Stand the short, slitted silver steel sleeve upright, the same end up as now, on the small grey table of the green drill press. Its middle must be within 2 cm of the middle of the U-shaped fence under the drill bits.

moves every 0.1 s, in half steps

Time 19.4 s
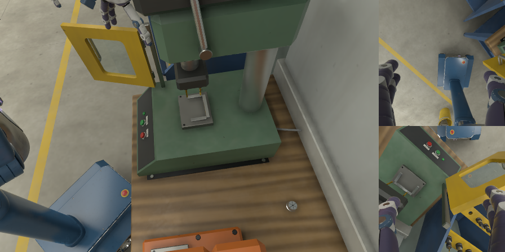C558 R453597388500600500422500563126t500425646i512574647m488574647e398537321 L364606458500600500578500438126t500575645i512426647m488426647e311537391

R496500496 L496500496
E510500
E532500
E556500
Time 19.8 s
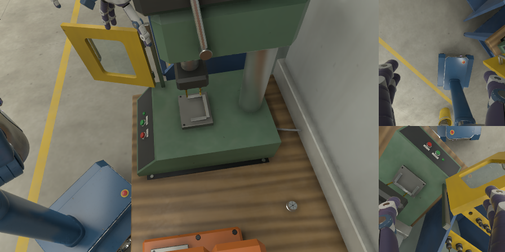C558 R452597388500600500422500563126t500425646i512574647m488574647e398537321 L364606458500600500578500438126t500575645i512426647m488426647e311537391

E567500
E556500
hold
hold
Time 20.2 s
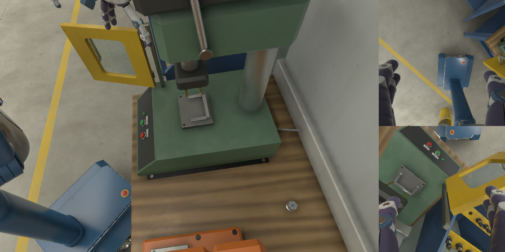C558 R452597388500600500422500563126t500425646i512574647m488574647e398537321 L364606458500600500578500438126t500575645i512426647m488426647e311537391

hold
hold
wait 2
R498500495t500501500i500499500m500499500
R499508487496498500500t500512500i500488500m500488500
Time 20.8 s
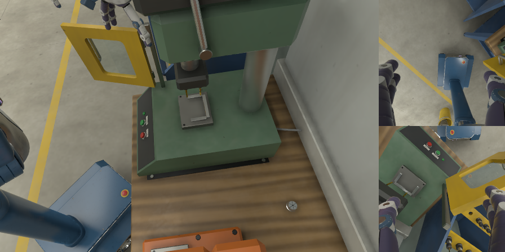C558 R452597388500600500422500562126t500426646i512573647m488573647e398537320 L364606458500600500578500438126t500575645i512426647m488426647e311537391

R499520476490494498500
R501532461484490498500t500510499i500490499m500490499
R501542449477486497500t500507499i500490499m500490499
R505556433472482495500t500506500i500489500m500489500
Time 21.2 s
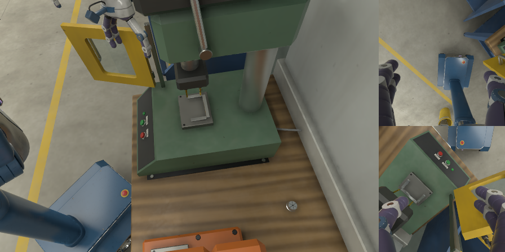C558 R453605379502599486417509555100t500440645i512557646m488557646e398537320 L364606458500600500578500438126t500575645i512426647m488426647e311537391

R510566422467478495500t500506500i500488500m500488500
R514570417467476495500t500506500i500488500m500488500
R519570415470476494500t500507500i500488500m500488500
R526566415472474495500t500508500i500495500m500495500
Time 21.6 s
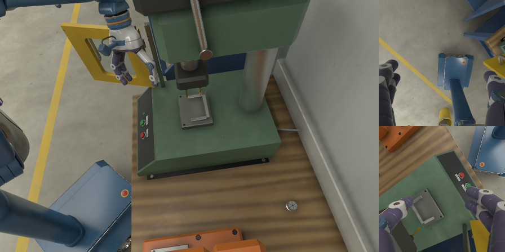C558 R457621362509593465409522536078t500448646i512543647m488543647e400537319 L364606458500600500578500438126t500575645i512426647m488426647e311537391

R532564416472474495500t500509500i500495500m500495500
R536564415474472496500t500509500i500496500m500496500
R542560418476470497500t500509500
R549560416476468495500t500504500i500494500m500494500
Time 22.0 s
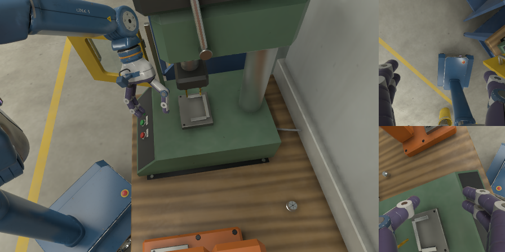C558 R466634345520585452405528511063t500458646i512539647m488539647e409539314 L364606459500600500578500438126t500575645i512426647m488426647e311537391

R556560419478468495500t500503500i500499500m500499500
R561560423480466496500t500508499i500494499m500494499
R565560429480464496500t500502500i500501500m500501500
R572560434480460496500
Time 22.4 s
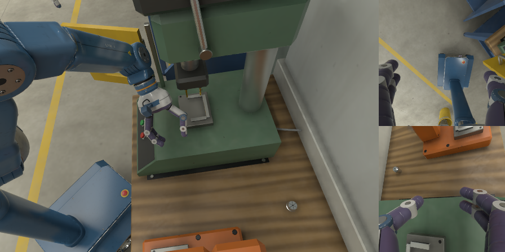C558 R479647330534578447406530482056t500463645i512536646m488536646e425546305 L364606458500600500578500438126t500575645i512426647m488426647e311537391

R577558436478460495500
R581556438479460494500
R582554441479462494500
R584554441478462491500
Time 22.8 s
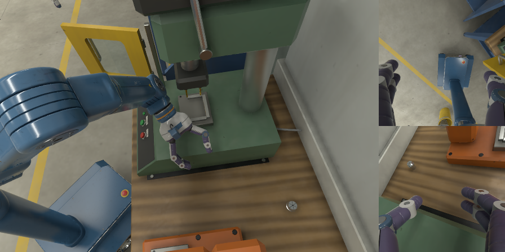C558 R497659319552569449417527452059t500461646i512538647m488538647e441560292 L364606458500600500578500438126t500575645i512426647m488426647e311537391

R586552442478464491500
R588548443479468489500
R589546445478472489500
R591544446478472491500
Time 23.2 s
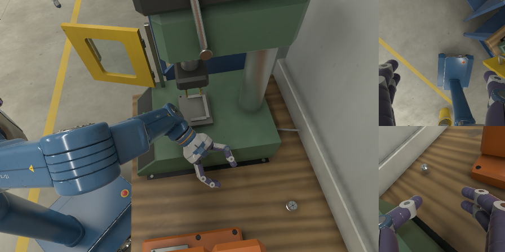C558 R516670310567558453432522431059t500461646i512538647m488538647e450577282 L364606458500600500578500438126t500575645i512426647m488426647e311537391

R592544449478470491500
R593540451479470494500
R594538454480470496500
R594534454480470496500
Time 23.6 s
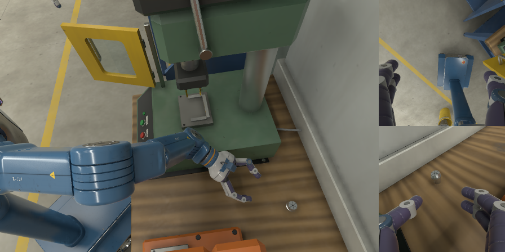C558 R537680302578549460449513415059t500461646i512538647m488538647e454588281 L364606458500600500578500438126t500575645i512426647m488426647e311537391

R592532455478470495500
R579526461480474496500
R560520468486478498500
R543512474490484498500
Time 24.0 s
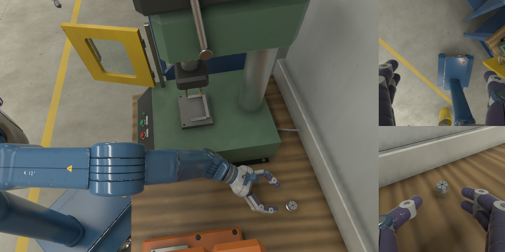C558 R552686296585543469465502406059t500461646i512538647m488538647e457596285 L364606458500600500578500438126t500575645i512426647m488426647e311537391

R525504480492490499500
R510498485
hold
hold
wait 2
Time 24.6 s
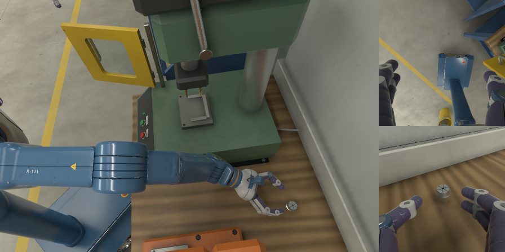C558 R555687295586542471468500405059t500461646i512538647m488538647e458598286 L364606458500600500578500438126t500575645i512426647m488426647e311537391

hold
R496492488
hold
hold
hold
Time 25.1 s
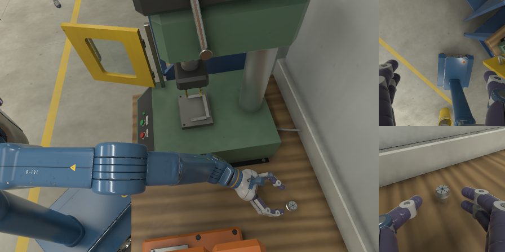C558 R555687295586542471468500405059t500461646i512538647m488538647e457598286 L364606458500600500578500438126t500575645i512426647m488426647e311537391

R505502487t500505500i500495500m500495500
R514510482
R523518479t500505500i500495500m500495500
R529524477t500505500i500495500m500495500
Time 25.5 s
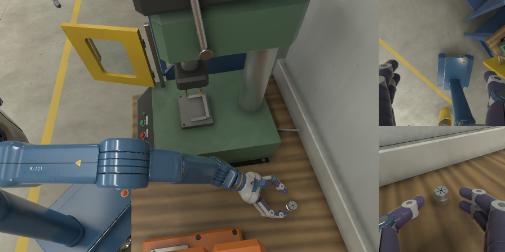C558 R559690293586542470468500405051t500465646i512533647m488533647e458602289 L364606458500600500578500438126t500575645i512426647m488426647e311537391

R526522478i500497500m500497500
R521518480t500513497i500490498m500490498
R513508484t500505499i500496499m500496499
R504502489t500499500i500500501m500500501
